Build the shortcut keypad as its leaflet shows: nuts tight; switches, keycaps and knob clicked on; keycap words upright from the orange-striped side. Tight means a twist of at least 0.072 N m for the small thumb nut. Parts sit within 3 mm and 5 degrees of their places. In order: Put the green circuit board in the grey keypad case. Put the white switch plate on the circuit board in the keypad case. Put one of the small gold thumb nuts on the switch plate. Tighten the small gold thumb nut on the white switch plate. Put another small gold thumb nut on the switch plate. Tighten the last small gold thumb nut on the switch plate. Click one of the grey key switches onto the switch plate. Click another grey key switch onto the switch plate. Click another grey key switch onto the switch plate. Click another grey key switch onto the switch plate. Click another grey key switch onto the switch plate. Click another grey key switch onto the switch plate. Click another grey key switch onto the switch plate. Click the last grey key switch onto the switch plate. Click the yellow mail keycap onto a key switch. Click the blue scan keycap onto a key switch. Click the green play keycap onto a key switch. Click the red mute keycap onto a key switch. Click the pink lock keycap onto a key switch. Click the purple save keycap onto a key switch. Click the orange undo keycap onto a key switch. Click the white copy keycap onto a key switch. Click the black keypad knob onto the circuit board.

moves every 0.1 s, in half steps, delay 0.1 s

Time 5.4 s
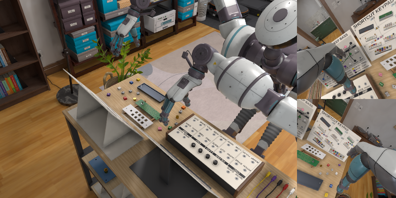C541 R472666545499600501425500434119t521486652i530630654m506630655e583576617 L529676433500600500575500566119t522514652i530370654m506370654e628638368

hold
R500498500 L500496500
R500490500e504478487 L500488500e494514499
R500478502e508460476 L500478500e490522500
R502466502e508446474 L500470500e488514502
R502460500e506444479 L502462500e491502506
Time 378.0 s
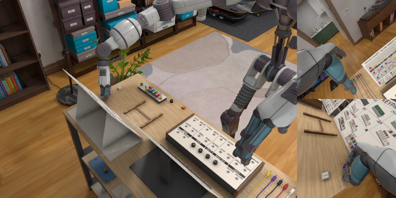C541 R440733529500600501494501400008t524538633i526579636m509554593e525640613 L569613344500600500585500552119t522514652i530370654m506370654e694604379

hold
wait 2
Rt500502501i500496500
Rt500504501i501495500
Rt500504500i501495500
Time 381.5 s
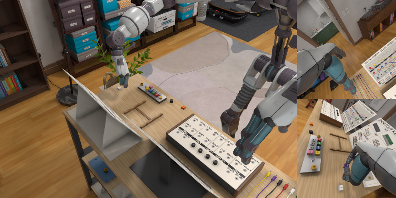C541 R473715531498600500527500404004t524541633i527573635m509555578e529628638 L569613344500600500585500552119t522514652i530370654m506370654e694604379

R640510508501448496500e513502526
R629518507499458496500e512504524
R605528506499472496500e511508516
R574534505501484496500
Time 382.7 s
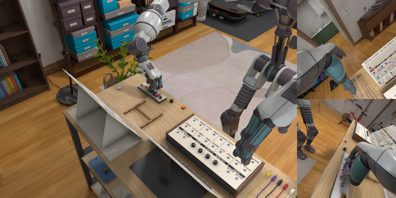C541 R507723532500600500561500421004t524541633i527573635m509555578e533631644 L569613344500600500585500552119t522514652i530370654m506370654e694604379

hold
hold
R498498500
hold
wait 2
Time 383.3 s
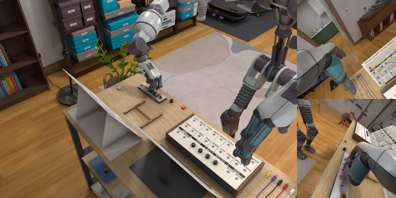C541 R507723532500600500561500421004t524541633i527573635m509555578e533631643 L569613344500600500585500552119t522514652i530370654m506370654e694604379

R500508498507500507500
R501514496514500512500
R501516496512500510500
R502512498
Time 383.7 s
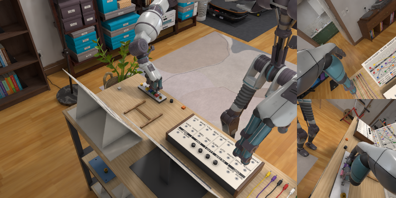C541 R507725532496600506561508421004t524541633i527573635m509555578e532630642 L569613344500600500585500552119t522514652i530370654m506370654e694604379

R500506500502500502500
R500502500
hold
hold
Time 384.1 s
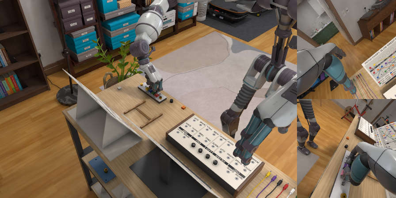C541 R507726532494600508560510421004t524541633i527573635m509555578e532630641 L569613344500600500585500552119t522514652i530370654m506370654e694604379

Rt502505498i501495498
Rt500502499i500498499
Rt500499500i500501500
hold
Rt500498500i500501500
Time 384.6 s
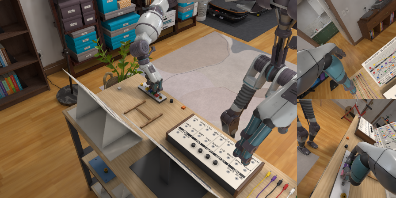C541 R507726532494600508561510421004t524540633i527574635m509555578e532630641 L569613344500600500585500552119t522514652i530370654m506370654e694604379

Ri500502500
Rt500496501i500503500
Rt500496501
R498498500t500496501
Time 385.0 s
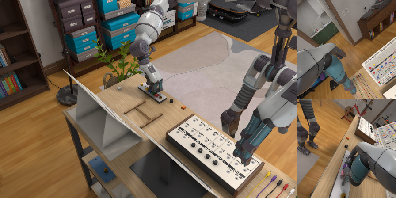C541 R507726532494600508561510421007t524539633i527576635m509555578e532630641 L569613344500600500585500552119t522514652i530370654m506370654e694604379

R496490501496500499500
R492482499493500495500t500497501
R488480500490500492500t500501500m500499505
R486486499488502490500t500502500m500500507
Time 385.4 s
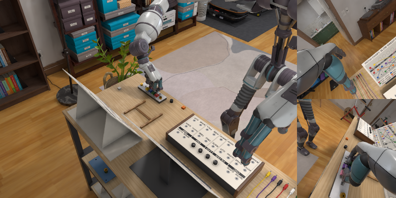C541 R506723532496600505561506421011t524536634i527577635m509555579e532630642 L569613344500600500585500552119t522514652i530370654m506370654e694604379

R490494500t501503500m500500507
R496498501m500500508
Rm499500507
Rm499499506
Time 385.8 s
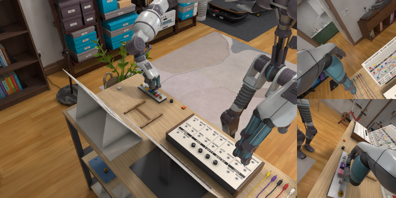C541 R504722532500600500560500420008t524538634i527577635m509555588e533631643 L569613344500600500585500552119t522514652i530370654m506370654e694604379

hold
hold
R508502497
R517502491e498496500
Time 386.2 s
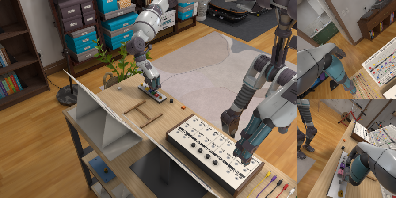C541 R504722532500600500560500420007t524539634i527577635m508554592e533631643 L569613344500600500585500552119t522514652i530370654m506370654e694604379

R524502488e498496500
R524504488e500498500
R519512493e502504500
R511520496e502508498
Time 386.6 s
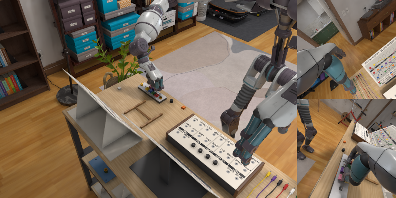C541 R509723529500600501560501420007t524539634i527577635m508554592e532631642 L569613344500600500585500552119t522514652i530370654m506370654e694604379

R504524499e499510496
R500522498498502500500e499508496
R500522500
R502524500t499500501
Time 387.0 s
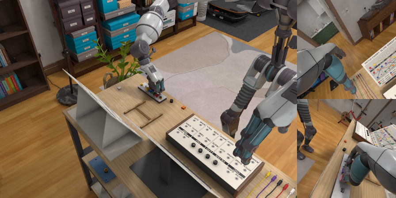C541 R509726529499600500559501419006t525539632i527577635m508554592e532632642 L569613344500600500585500552119t522514652i530370654m506370654e693604379

R502524500
Rt499499503
R502522498
Rt499499504
